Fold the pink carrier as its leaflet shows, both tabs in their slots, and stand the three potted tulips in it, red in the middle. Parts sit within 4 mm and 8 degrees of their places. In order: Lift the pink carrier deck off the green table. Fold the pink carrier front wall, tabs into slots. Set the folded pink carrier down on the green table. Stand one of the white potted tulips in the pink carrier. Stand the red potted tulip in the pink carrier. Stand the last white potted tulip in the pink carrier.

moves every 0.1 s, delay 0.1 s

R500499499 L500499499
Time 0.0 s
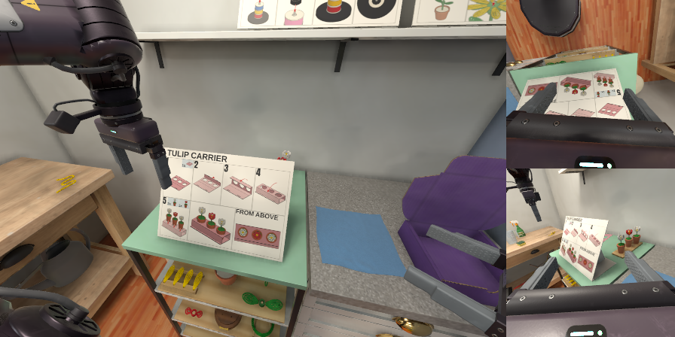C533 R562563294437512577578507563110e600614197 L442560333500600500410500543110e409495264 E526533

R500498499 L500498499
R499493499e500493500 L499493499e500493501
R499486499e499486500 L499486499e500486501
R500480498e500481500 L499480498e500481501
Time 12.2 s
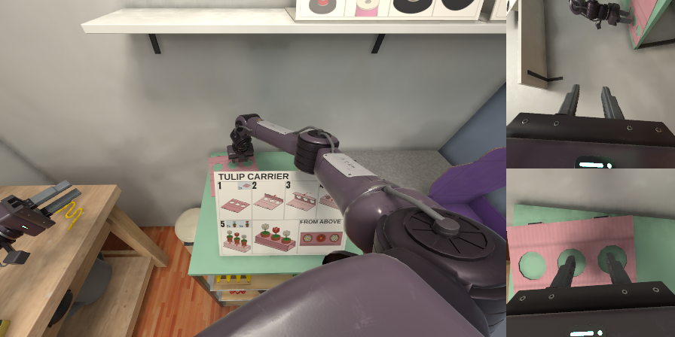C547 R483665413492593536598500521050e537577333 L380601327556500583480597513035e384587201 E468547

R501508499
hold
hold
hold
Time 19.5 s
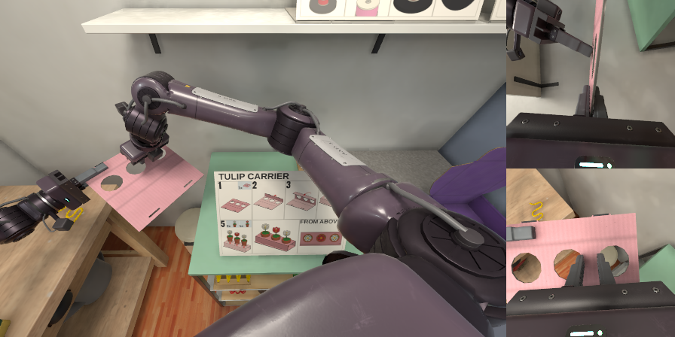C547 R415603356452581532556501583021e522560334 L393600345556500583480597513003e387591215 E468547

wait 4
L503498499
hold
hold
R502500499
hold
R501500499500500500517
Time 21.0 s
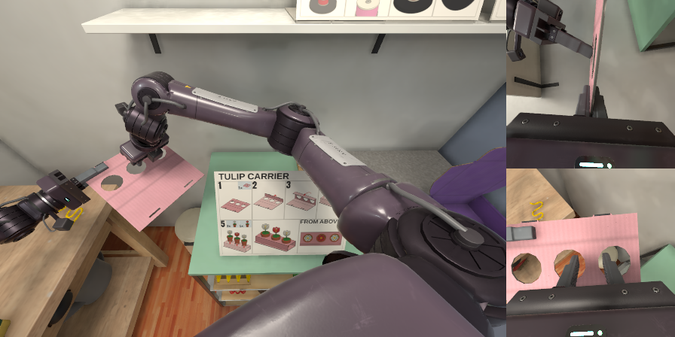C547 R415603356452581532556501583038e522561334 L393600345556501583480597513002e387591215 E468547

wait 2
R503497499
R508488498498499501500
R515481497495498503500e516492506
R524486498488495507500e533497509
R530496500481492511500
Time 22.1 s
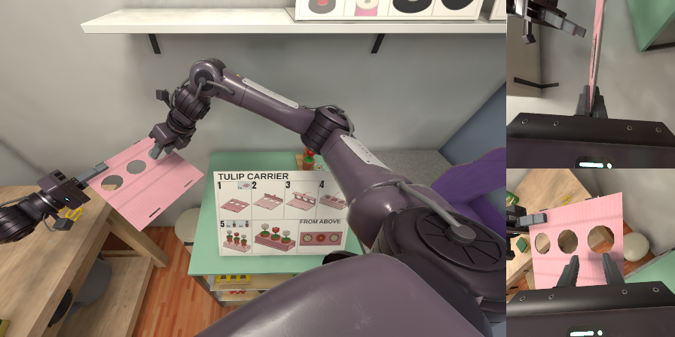C547 R432598356433574491538544581038e547567337 L393600345556501583480597513002e386591215 E468547

R530504501477491513500
R529506501476491512500e508506498
R528509501476490512500e501496501
R526511501477490512500e493489503
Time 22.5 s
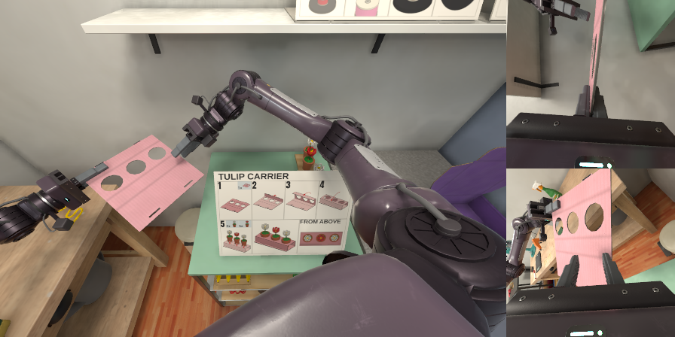C547 R444601357425551458516576564038e554570336 L393600345556501583480597513002e387591215 E468547

R524512500478491512500e484487504
R522513500479492512500e473487505
R519513500478492512500e465491503
R517512498478492512500e464503498
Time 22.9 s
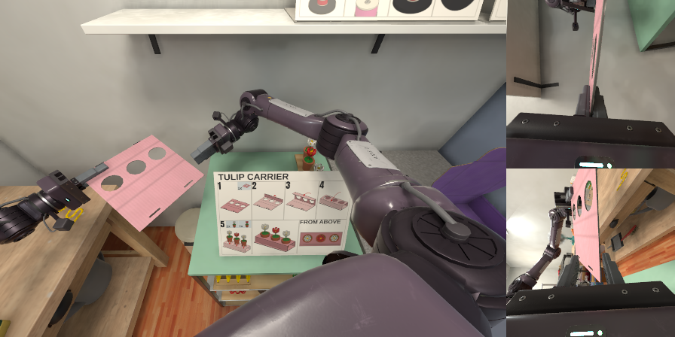C547 R454607358425519437494593535038e545566337 L393600345556501583480597513002e387591215 E468547

R504510486484492509500
R485509473490495505500
R474504467495498503500
R472500467
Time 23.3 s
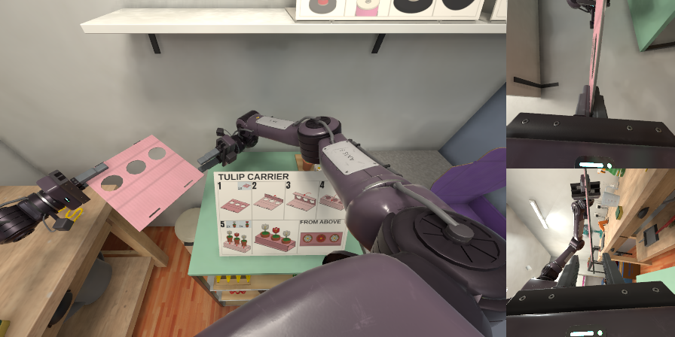C547 R453612351430496428480597514038e538572335 L393600345556501583480597513002e387591214 E468547

R477497473
R484498480e490509496
R492499488
hold
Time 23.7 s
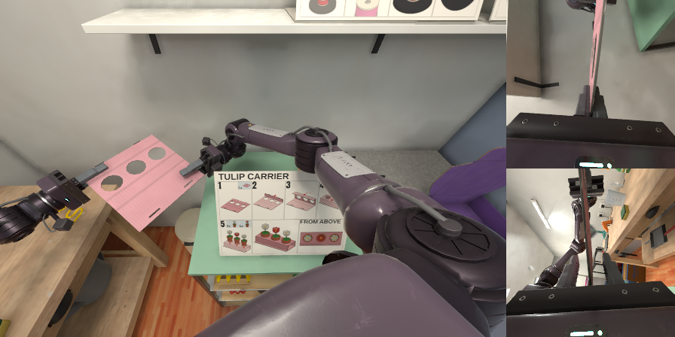C547 R443612342431495428480597513038e537576334 L393600345556501583480597513002e387591215 E468547

R501498497
hold
R502499498500500500462
hold
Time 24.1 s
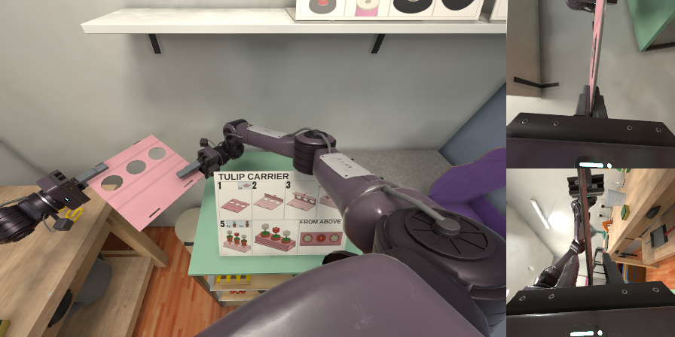C547 R443612341431495428480597513038e537577334 L393600345556501583480597513002e387591215 E468547

hold
hold
hold
hold
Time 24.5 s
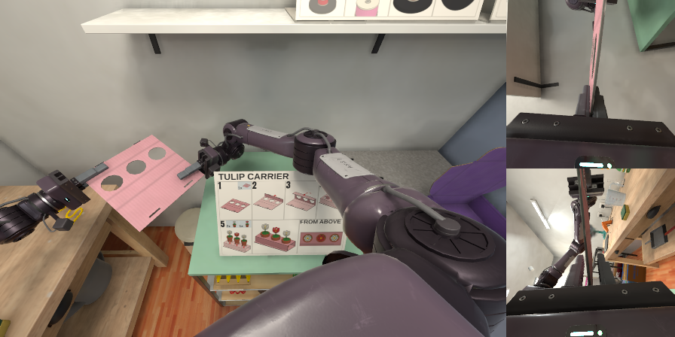C547 R443612341431495428480597513007e537577334 L393600345556501583480597513002e387591215 E468547

hold
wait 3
R500499497
hold
hold
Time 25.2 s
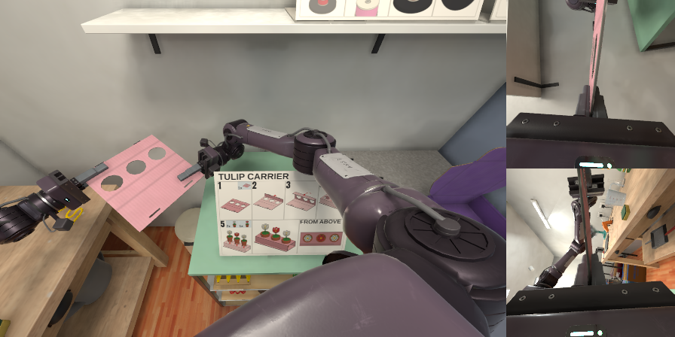C547 R443612341431495428479597513003e537577334 L393600345556500583480597513002e387591215 E468547

R501499497 L503496499503500505500
L504492498506500510500
L505488497509500514500e495492497
L506485496512500517500
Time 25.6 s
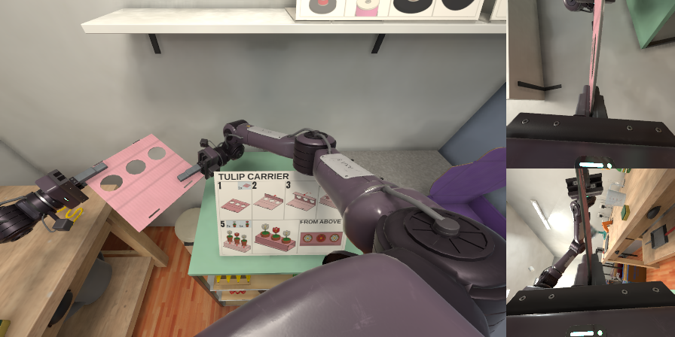C547 R443612341430495428479597513003e537577333 L393598344556501583471594519002e385589213 E468547

L508483495514500520500
L509482495515500522500
L510483494515500523500
L511483493515500523500
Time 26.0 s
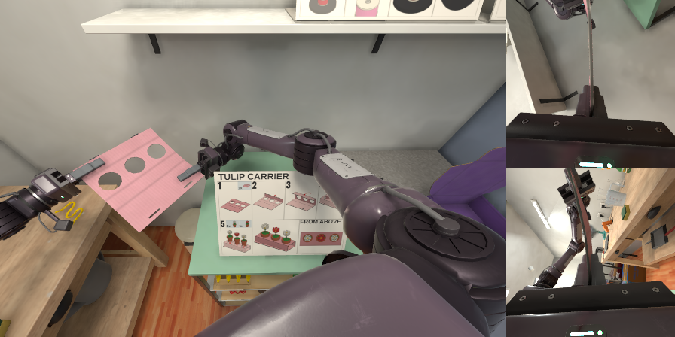C547 R443612341430495428479597513003e537577334 L396591342556501583445574537002e383586209 E468547

L512485493515500523500
L513486492515500523500
L514487491515500523500
L514488491516500523500
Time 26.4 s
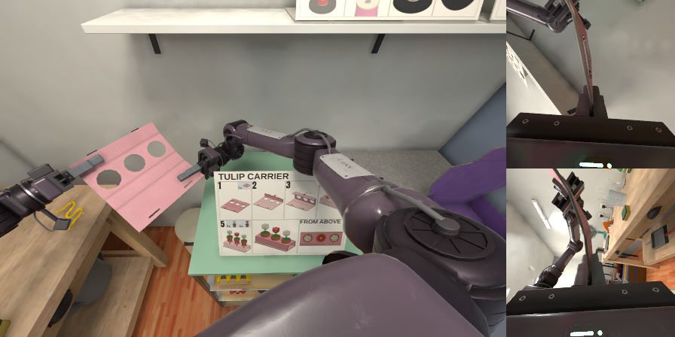C547 R443612341431494428479597513003e537577334 L401585339556501583425541551003e382582204 E468547

L514490491516500523500
L515490491515500523500e496489493
L515491491515500523500
L515492490516500524500
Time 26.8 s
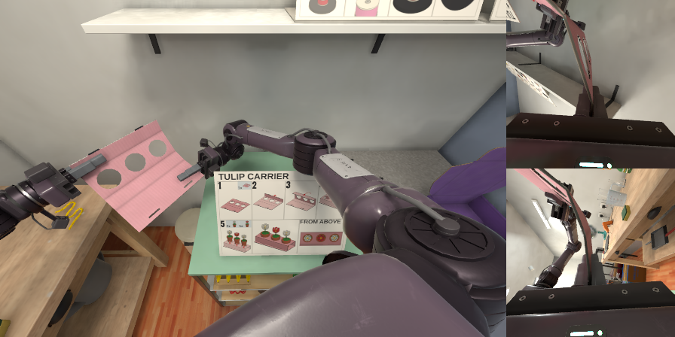C547 R443612341431494428478597513003e537577334 L407581335556501583417502556003e380578199 E468547

L515493490516500523500
L515494490516500523500
L516496490516500523500
L516497490516500523500
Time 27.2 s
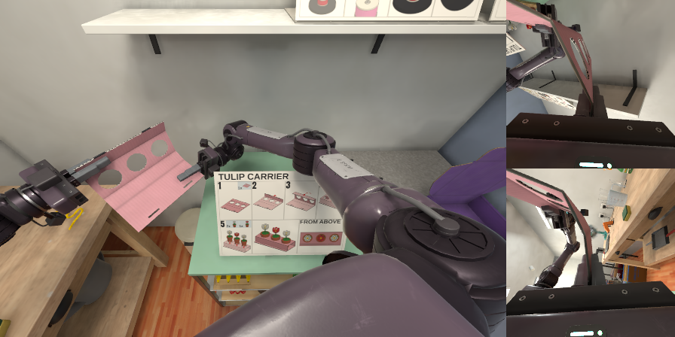C547 R443612341430494428478597513003e537577334 L413579331556501583424461552003e379575194 E468547

L516498490516500523500
L516500490516500523500
L516501490516500523500
L515503490516500523500
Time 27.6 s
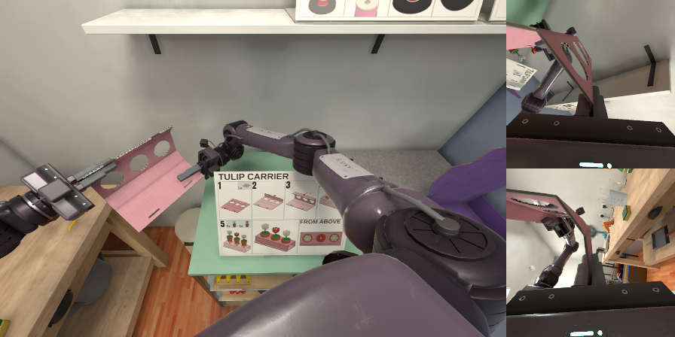C547 R443612341431494428478597513003e537577334 L420579327556501583444427539003e379573190 E468547

L515504490516500523500
L515505491516500523500
L514506491516500523500
L513506492516500523500
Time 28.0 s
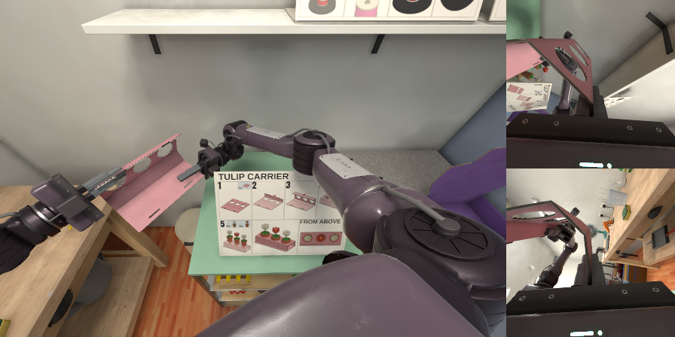C547 R443612341431494428478597513003e536577334 L426581323556501583473406520003e380571187 E468547

L513508492516500523500
L513509493516500523500
L512510493516500523500
L511510494516500523500
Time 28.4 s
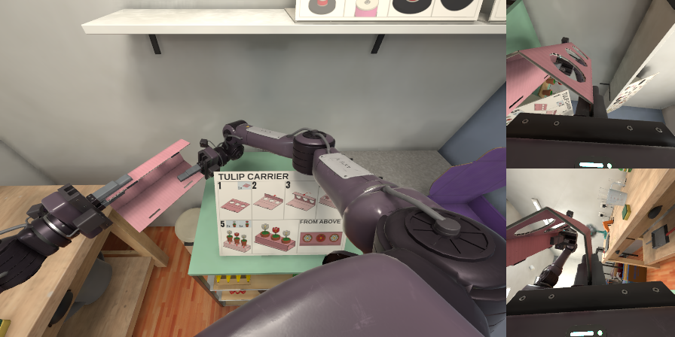C547 R443612341431494428479597513003e536577334 L430585319556501583507400497003e380571186 E468547

L510511494516500523500
L509511495516500523500e499501503
L508512496516500523500
L507512496516500523500
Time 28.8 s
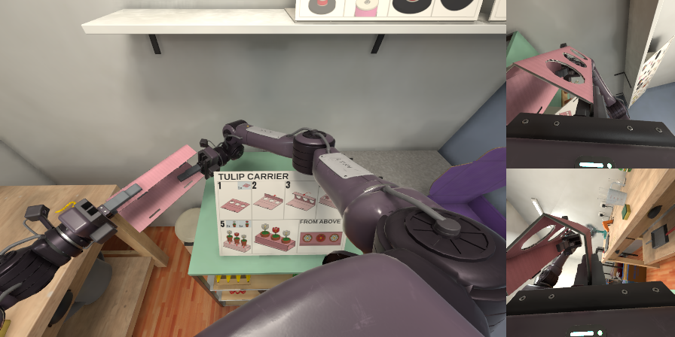C547 R443612341431495428479597513003e536577334 L434589317556501583540412474003e380571185 E468547

L507512497516500523500
L507512497516500523500
L505512498516500523500
L505513498515500523500
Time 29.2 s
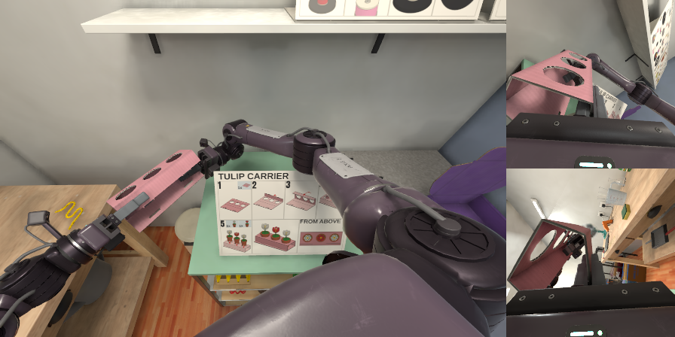C547 R443612341431495428479597513003e536576334 L436595315556500583566439456003e380572185 E468547

L504513499515500523500
L503513500515501523500
L502512500516501523500
L501512500515500523500
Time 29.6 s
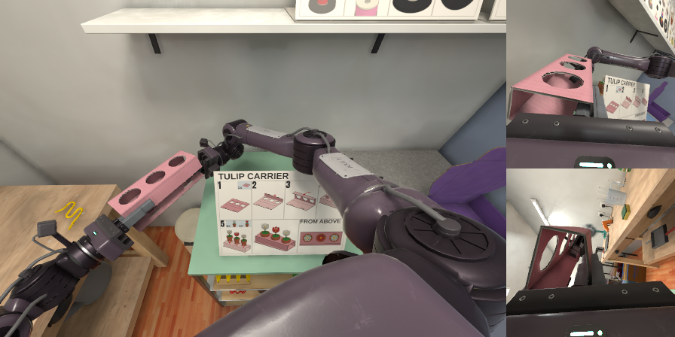C547 R443611341431495428479597513003e536577334 L436601315556501583580476446003e380574186 E468547

L501511501514500521500
L500509501513500519500
L501506501510500515500
L501505501507500510500
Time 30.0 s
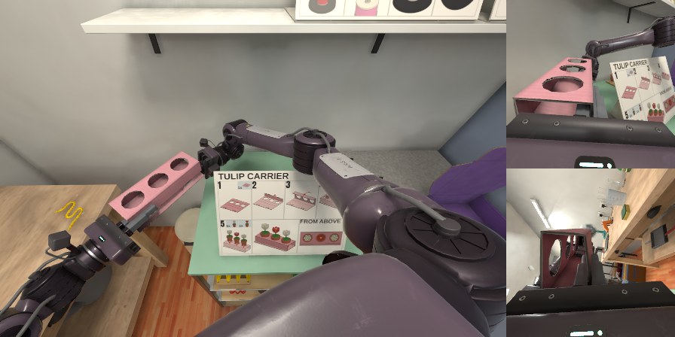C547 R443612341431495428479597514003e536576334 L436605315556500583582511444003e381575187 E468547

L501502501504500506500
hold
L502500500
hold
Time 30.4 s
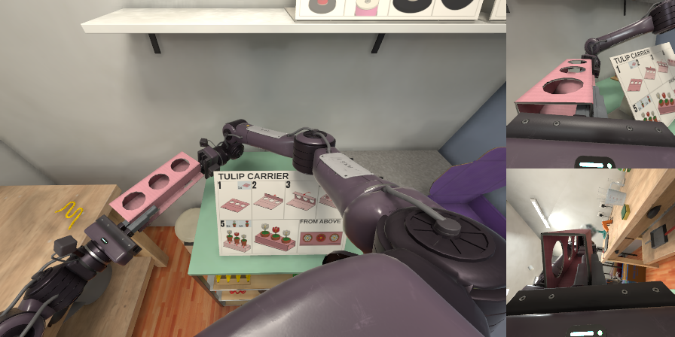C547 R443612341431495428479597514003e536576334 L436606315556500583581520445003e381575188 E468547

hold
L503502500501500502500
L504504499502500504500
L502503500
L499501502
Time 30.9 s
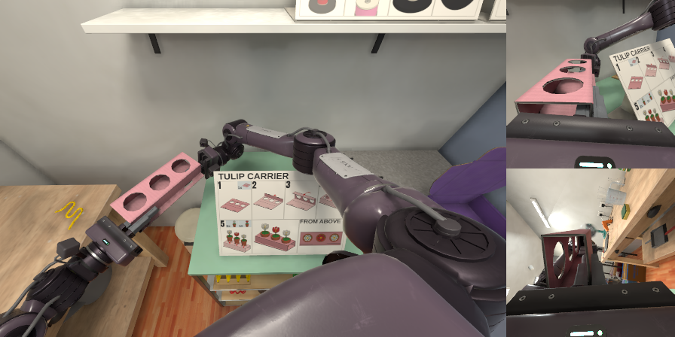C547 R443612341431495428479597513003e536576334 L436607315556500583581524446002e381576188 E468547

L497501503
L497501503
L500502501
L503503499
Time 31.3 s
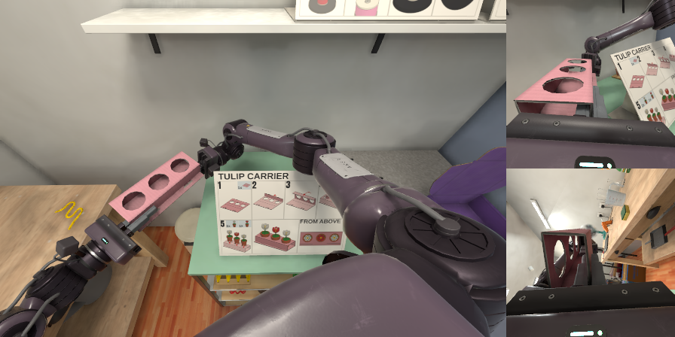C547 R443612341431495428479597513003e537577334 L435607316556500583580524445002e381576188 E468547

R501498497 L504504499
L504503499
L503500499
L503496499
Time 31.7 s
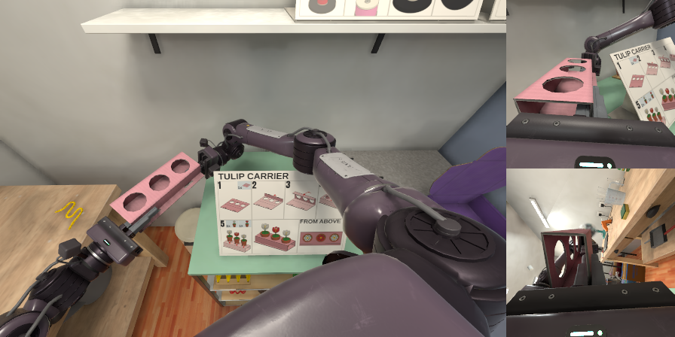C547 R443612341431496428479597514003e536576334 L436608315556500583581524446002e381576188 E468547

L503494499
L503493499
hold
L503498500
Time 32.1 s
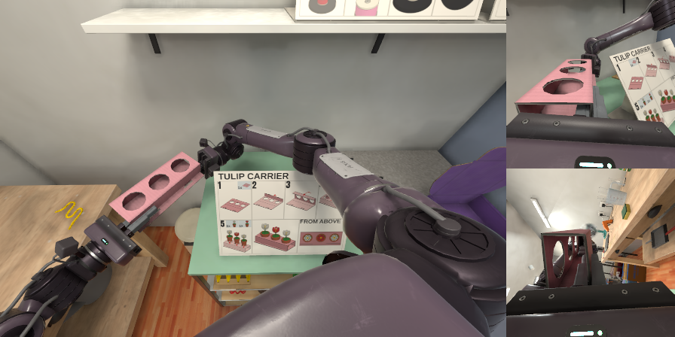C547 R443611341431495428479597513003e536576334 L436606315556501583581523446002e380575188 E468547

hold
hold
L505500498
L507501497
L505504498
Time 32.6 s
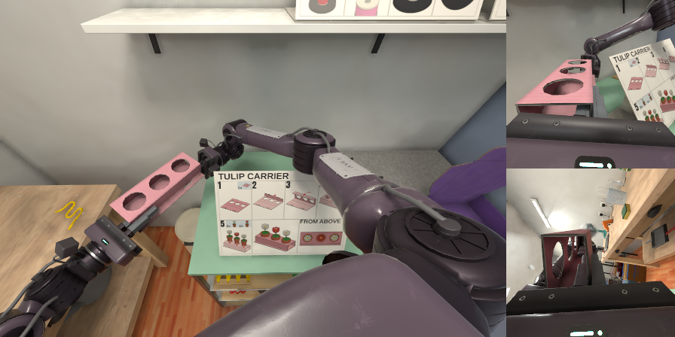C547 R443611341431495427479597513003e536576334 L437606315555501583581524446002e381575187 E468547

L502506500
L498504503
L495501506
L493499506
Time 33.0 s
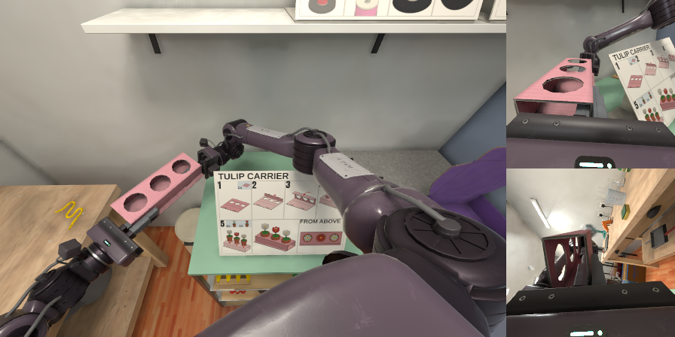C547 R443611341431495428479597514003e537577334 L435608316556500583580524445002e381576188 E468547

L494500505
L499502502e499500506
L504504498
L506505497
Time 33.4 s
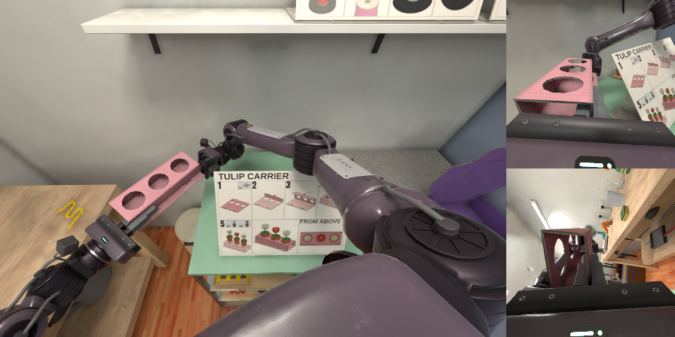C547 R443612341431496428480597514003e537577334 L435608316556500583580524445002e380576189 E468547

L506504497
L505500498
L504495499
L503493499499501501500
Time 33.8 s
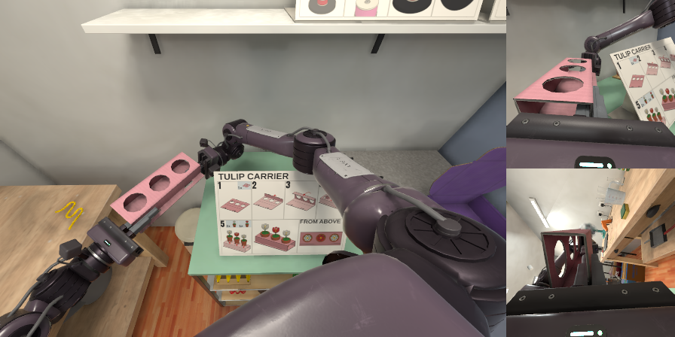C547 R443612341431495428479597514003e536576334 L436608315556500583581524446002e380575188 E468547

L503494499
L503496500
hold
hold
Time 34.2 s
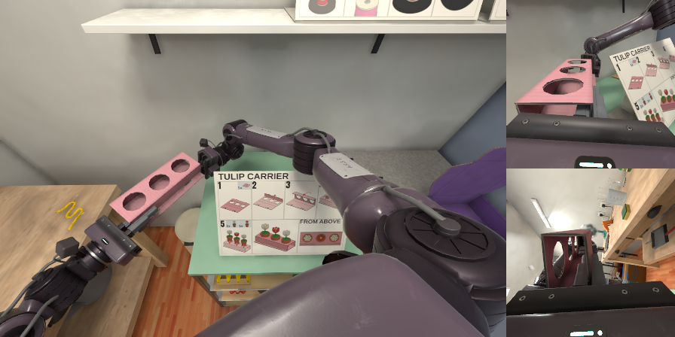C547 R443612341431495428479597513003e536577334 L436606315556501583580524446002e380575188 E468547

hold
L504499499
L506500498
L505501498
L502502500
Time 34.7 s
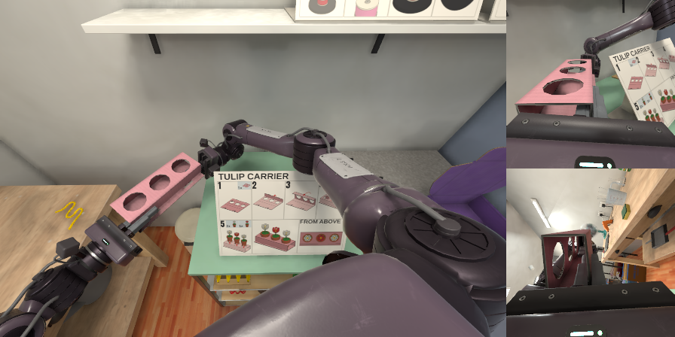C547 R443612341431495428479597513003e536576334 L437606315556501583581524446002e380575188 E468547

L500502502
L497501503
L496499504
L497499504
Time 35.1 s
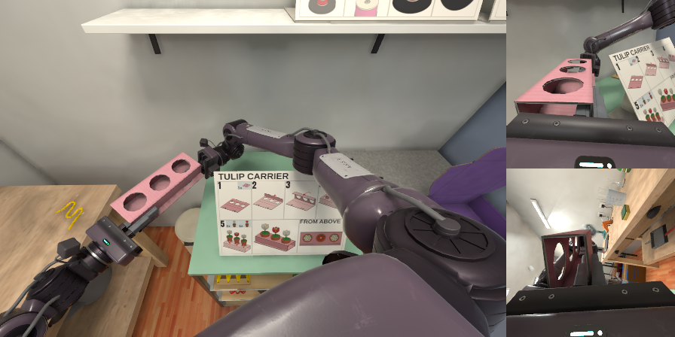C547 R443612341430495428479597514003e537577334 L435607316556500583580524445002e380575189 E468547

L500501501
L504503499
L505504498
L505502498
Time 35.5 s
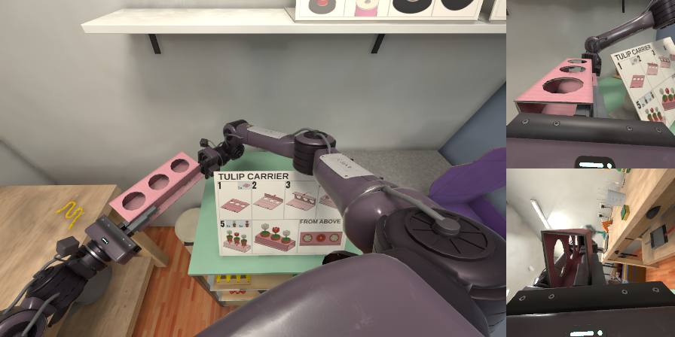C547 R443612341431495428479597513003e537577334 L435608316556500583580524446002e380576189 E468547

L504500498
L503497499
L503494500
L503493499
